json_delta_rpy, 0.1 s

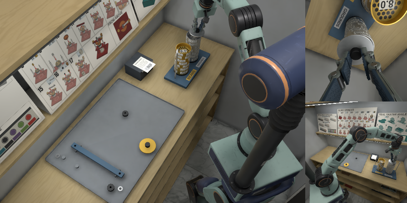R 704 -87 255, 24 -3 -97, 12 99 0, 23. Base. Camera -323 571 1252, 55 -22 -81, -37 -93 0

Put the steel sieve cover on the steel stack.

{"arm": {"position": {"x": 3.7, "y": 0.6, "z": -3.8}, "rotation": {"roll": 0.1, "pitch": 0.0, "yaw": 0.2}, "grip": 0.11}}
